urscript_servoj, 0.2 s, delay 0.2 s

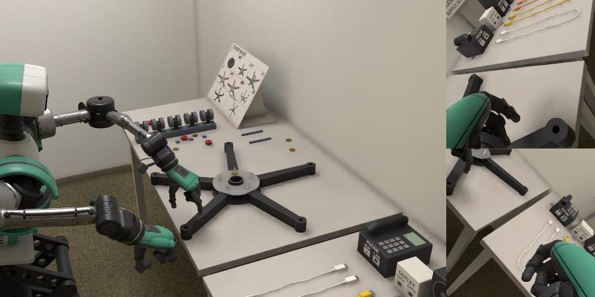R joints 65 135 -56 125 131 -46 -28, 354 -456 183, 0 0 -100, 96 27 0, 17, tips 16 24 106, 17 69 108, 6 44 75, -10 40 67, -19 34 62. L joints 99 19 -89 95 65 -59 36, 529 -111 79, 1 0 -100, -69 72 -1, 52, tips 15 -1 124, 15 -93 125, 6 -43 74, -10 -40 66, -21 -39 59. Torso joints 165. Base. Camera 182 -1361 954, 31 83 -46, 93 -37 -3
servoj([1.1408, 2.3592, -0.9734, 2.1767, 2.2870, -0.7996, -0.4938]) # right
rq_move(209) # right
set_thumb([0.016, 0.024, 0.106]) # right
set_index([0.017, 0.069, 0.108]) # right
set_middle([0.006, 0.044, 0.075]) # right
set_ring([-0.010, 0.040, 0.067]) # right
set_little([-0.019, 0.034, 0.062]) # right
servoj([1.7333, 0.3285, -1.5550, 1.6630, 1.1384, -1.0211, 0.6278]) # left
rq_move(116) # left
set_thumb([0.015, -0.001, 0.124]) # left
set_index([0.015, -0.093, 0.125]) # left
set_middle([0.006, -0.043, 0.074]) # left
set_ring([-0.010, -0.040, 0.066]) # left
set_little([-0.021, -0.039, 0.059]) # left
set_torso([0.165])
set_base([0.000, 0.000, 0.0000])

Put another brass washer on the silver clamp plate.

servoj([1.1398, 2.3587, -0.9735, 2.1767, 2.2861, -0.7988, -0.4935]) # right
set_thumb([0.017, 0.024, 0.107]) # right
set_middle([0.006, 0.044, 0.074]) # right
servoj([1.7278, 0.5246, -1.5613, 1.7366, 1.0413, -1.0758, 0.8216]) # left
rq_move(184) # left
set_thumb([0.017, -0.019, 0.107]) # left
set_index([0.016, -0.074, 0.108]) # left
set_ring([-0.010, -0.040, 0.065]) # left
set_little([-0.021, -0.039, 0.060]) # left
set_base([0.000, 0.000, 0.0001])
